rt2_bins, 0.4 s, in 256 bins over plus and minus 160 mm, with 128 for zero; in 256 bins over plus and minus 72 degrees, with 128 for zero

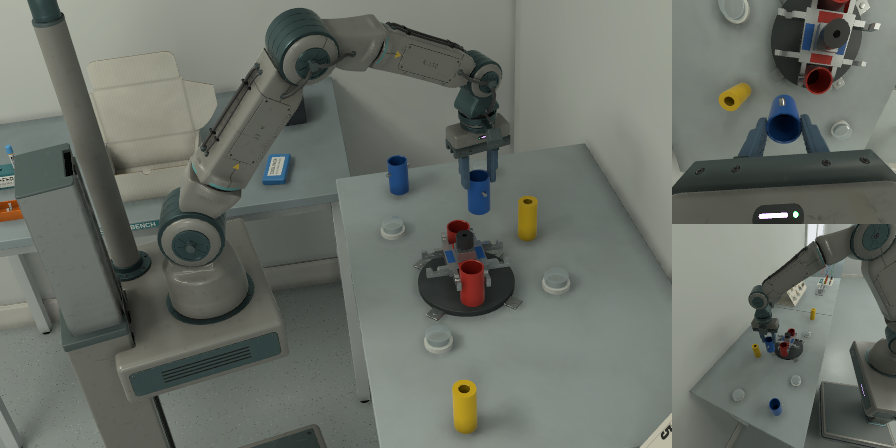R 608 9 1013, 0 1 -100, -100 0 0, 43. Base. Camera 30 -1281 1976, 17 78 -60, 95 -30 -11

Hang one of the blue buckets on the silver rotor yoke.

0 119 57 131 128 128 111 178 128 128 128
